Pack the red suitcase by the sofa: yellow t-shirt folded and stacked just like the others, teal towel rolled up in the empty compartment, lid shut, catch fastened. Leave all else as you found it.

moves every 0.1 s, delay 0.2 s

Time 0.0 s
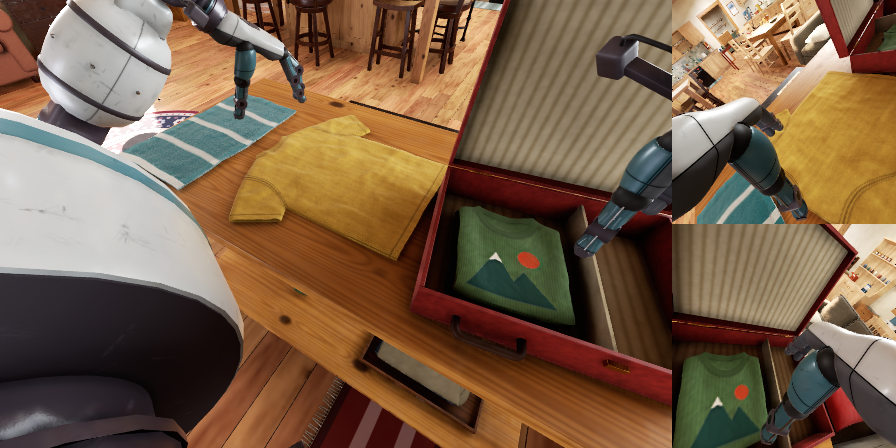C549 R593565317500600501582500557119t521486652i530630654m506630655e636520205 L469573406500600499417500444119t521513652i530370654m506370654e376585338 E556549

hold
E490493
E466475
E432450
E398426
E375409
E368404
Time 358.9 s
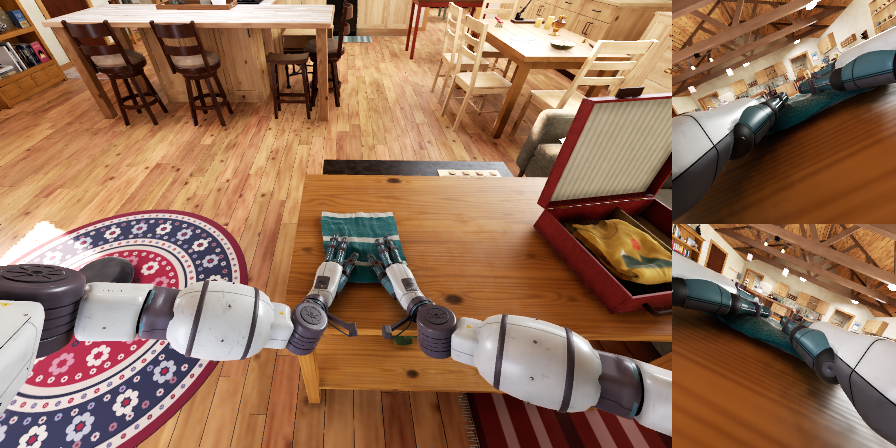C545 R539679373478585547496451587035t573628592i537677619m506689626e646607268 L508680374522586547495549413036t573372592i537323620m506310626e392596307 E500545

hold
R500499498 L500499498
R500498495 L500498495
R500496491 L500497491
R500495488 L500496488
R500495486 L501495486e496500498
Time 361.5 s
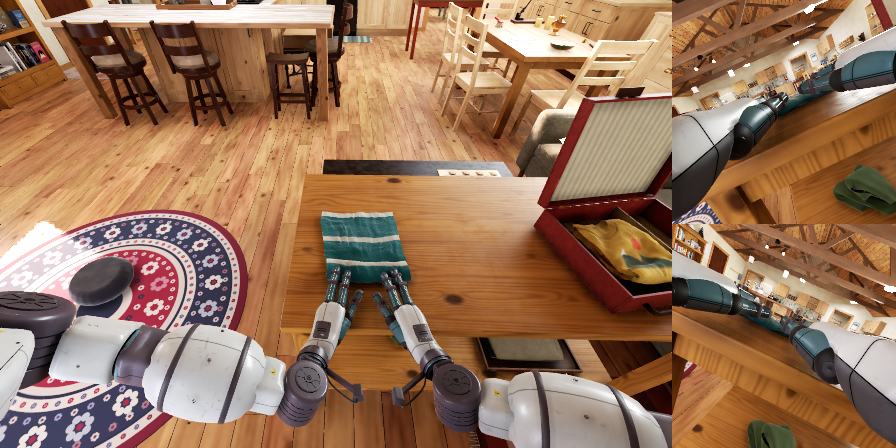C545 R540678342478585547496451587035t573628592i537677619m506689626e654605253 L509679342523585547495549413036t573372592i537323620m506310626e388603299 E500545

R500501517 L500500517e501495504
R500501515 L499500515e501496504
R500500513 L499500512e501497503
R499500509 L500500509e500498502
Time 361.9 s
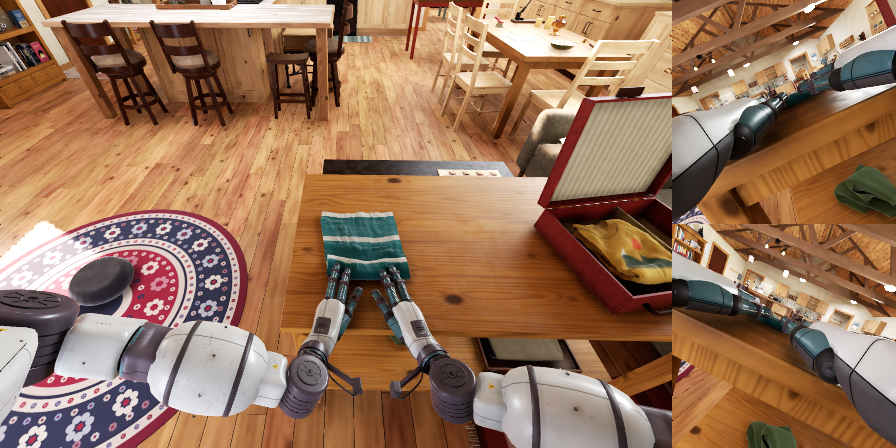C545 R540679347478585547496451587035t573628592i537677619m506690626e653605255 L509680348522586547495549413036t573372592i537323620m506310626e388602300 E500545

R500499507 L500499507e501498502
hold
hold
hold
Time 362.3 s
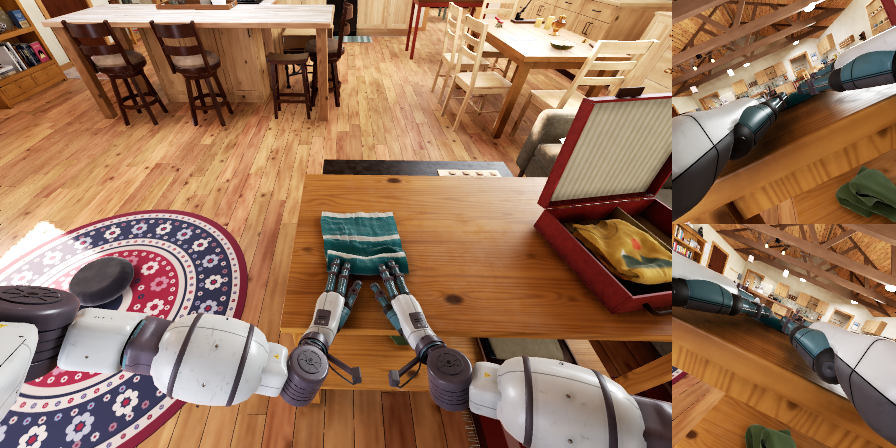C545 R540679351478585547496451587035t573628592i537677619m506690626e652606257 L509680351522586547495549413036t573372592i537323620m506310626e389601301 E500545

R500494500 L500494500
R500487500 L500487500
R500477500e506488504 L500477501e495488504
R500471501499500499500e508484507 L500470501499500501500e494484507
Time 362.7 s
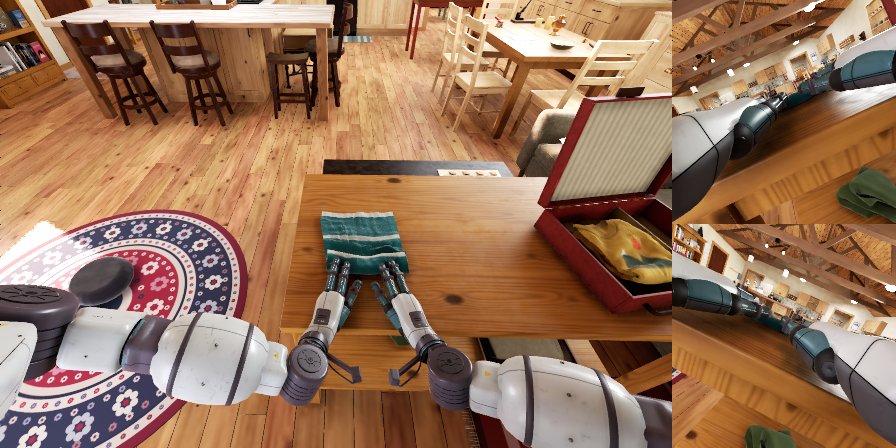C545 R540677351477585547496451587035t573628592i537677619m506690626e653605257 L509678351522585547495549413036t573372592i537323620m506310626e388600301 E500545

R500464507497499497500e508480513 L501464506497501503500e494477511
R500463512494498495500e506479517 L500463511495502505500e495472514
R500463520494498494500e504478522 L499464519494502506500e496467517
R501467525494499494500e501480525 L498467525494501506500e498467517
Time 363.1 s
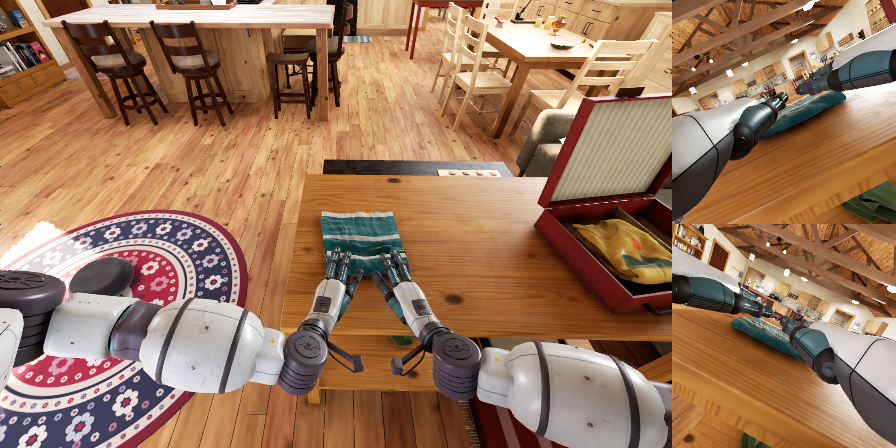C545 R540664353480588544493454589035t573628592i537677619m506690626e656598261 L509665353520588544492546412036t573372592i537323620m506310626e386592305 E500545

R501471530495499494500e498482527 L498471530495501506500e500468516
R501474533495499495500e496483527 L497474534495501505500e501469515
R502479536495499495500 L497479536495501505500e502470514
R502482537496499496500 L497481537496501504500e503473513
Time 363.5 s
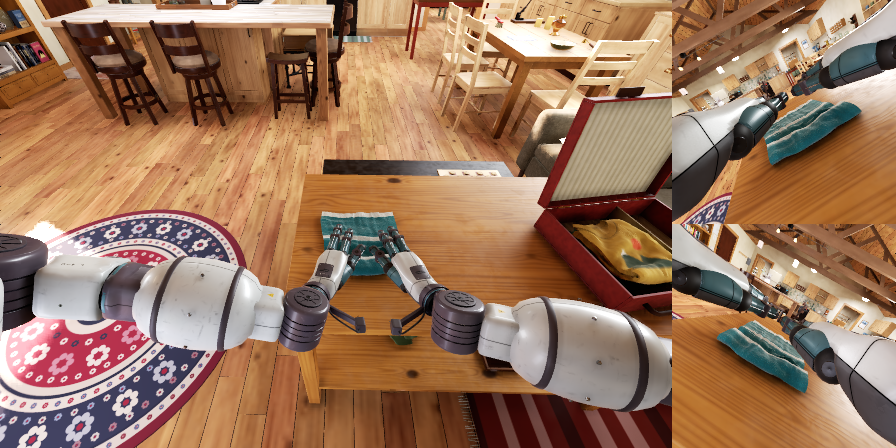C545 R541652364487592537488462592035t573628592i537677619m506690626e655590271 L508654364513592537487538409036t573372592i537323620m506310626e385580311 E500545

R502484539496499496500 L496484538496501504500e504475512
R502487539496499496500 L495487539496501504500e505477511
R502488541497499496500 L496488541497501504500e506479511
R502491540497499497500 L496490540497501503500e508481511
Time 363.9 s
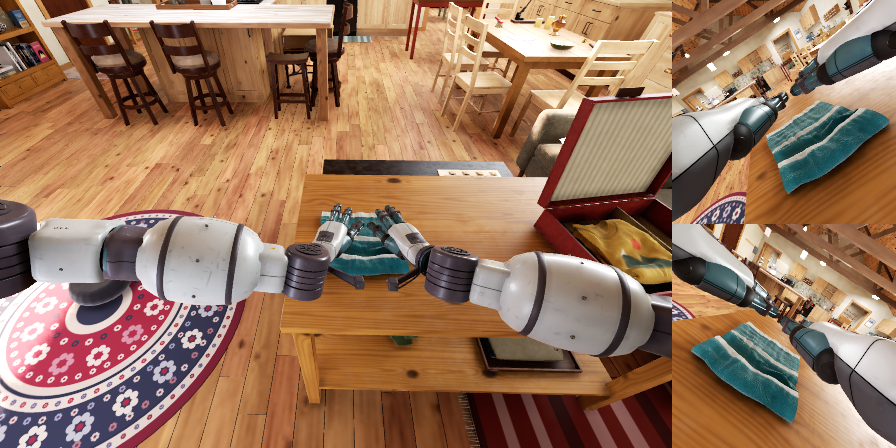C545 R542646379492595531485469594035t573628592i537677619m506690626e651585282 L506647379508595531484532407036t573372592i537323620m506310626e387569316 E500545

R503494536497499497500 L497494535497501503500e508485509
R502495531 L497494531498501502500e507488507
R502497522499500498500 L497496522499500501500e506492505
R501500514 L498499515499500501500
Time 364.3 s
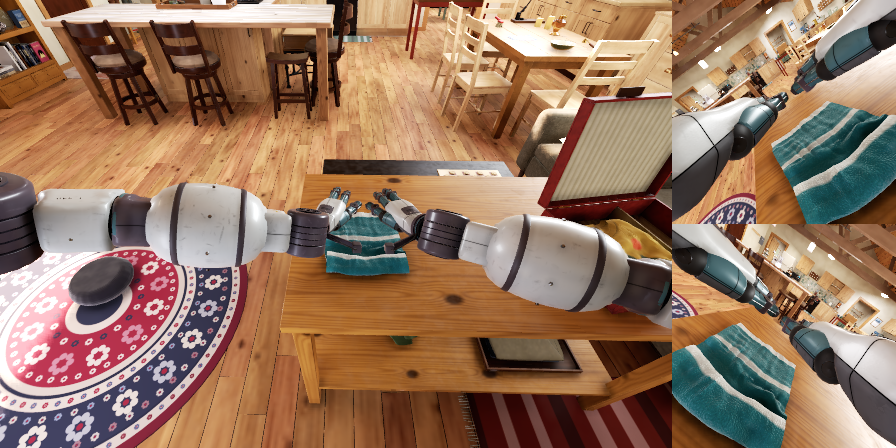C545 R543643393496596527482473595035t573628592i537677619m506690626e647581291 L504645393504596527481527406036t573372592i537323620m506310626e391563320 E500545

R500497508
L500499502
hold
hold
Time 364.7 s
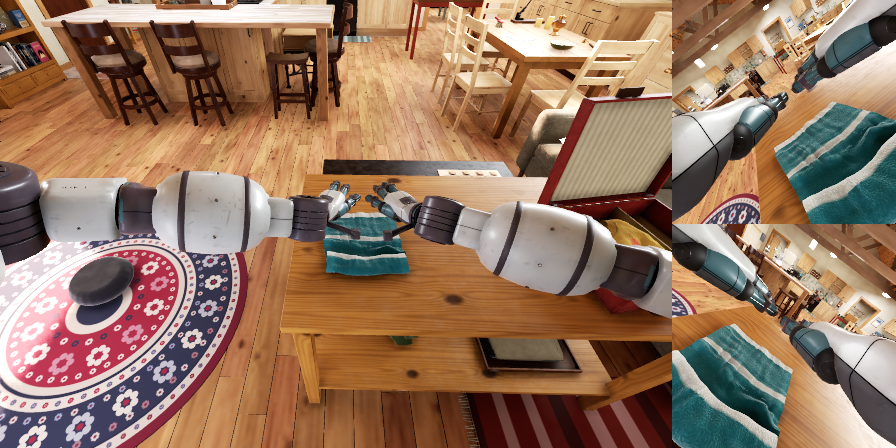C545 R543643397497597526482474595035t573628592i537677619m506690626e645581293 L504644397503597525480525405036t573372592i537323620m506310626e392561321 E500545

hold
Lt503502501i500502502m500501500
Lt521522513i498512512m500508507
Lt525557536i495524523m500526520
Lt501591554i494535527m500539522
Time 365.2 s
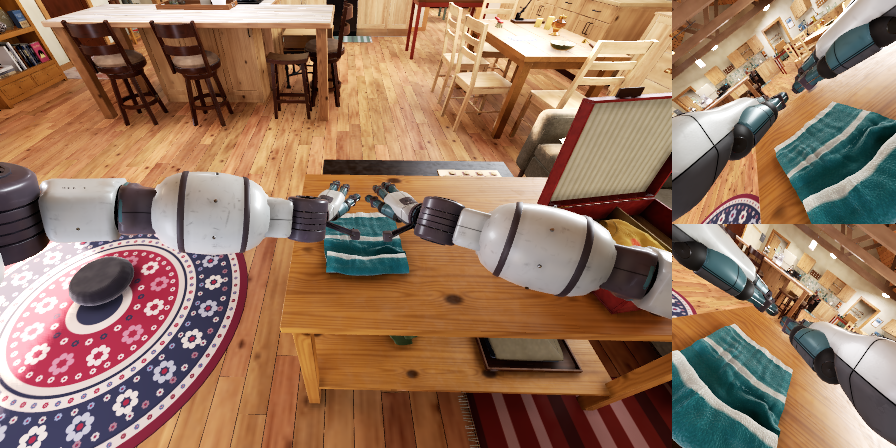C545 R543643397497596526482474595035t573628592i537677619m506690626e645581293 L504644397503597526481526405036t575374593i537324621m506311627e392561321 E500545

Lt449610550i495534522m499540519
Lt431589529i497525513m499530511
Lt445549508m500521505
Lt475525497i499505502
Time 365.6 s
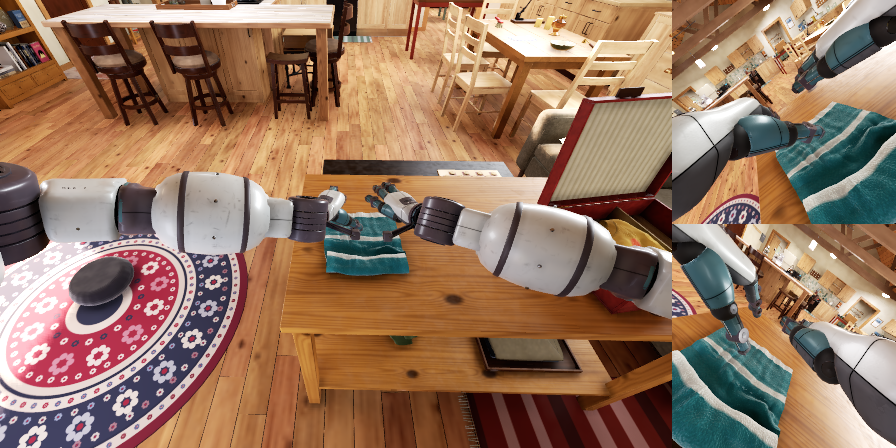C545 R543643397497596526482474595035t573628592i537677619m506690626e645581293 L504644397503597526480526405098t567476653i531362650m506354651e392561321 E500545

Lt486510497
Rt504498501i500498503
Rt522478513i498488513m500492508
Rt525443536i495475523m500476519
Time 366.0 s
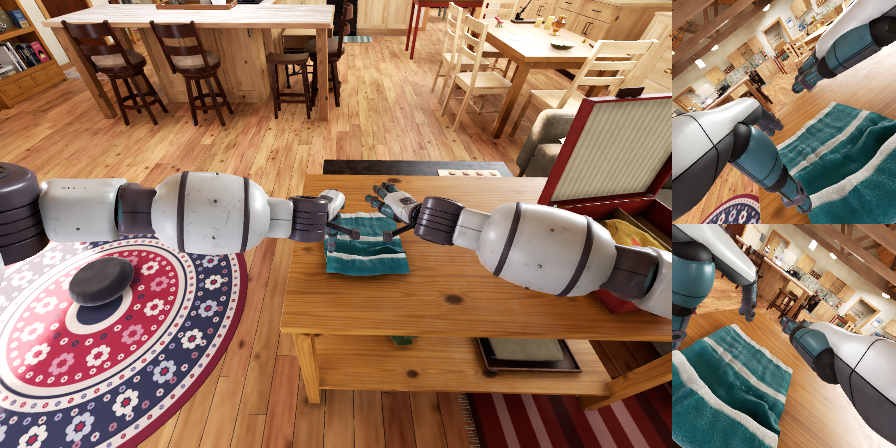C545 R543643397497596526482474595035t573628592i537677619m506690626e645581293 L504644397503597526480526405119t525512652i530370654m506370655e392561321 E500545

Rt500409553i494465526m500457525 Lt500501500
Rt449390550i495466521m500457518
Rt431411528i497476512m500465510
Rt445451508i498487506
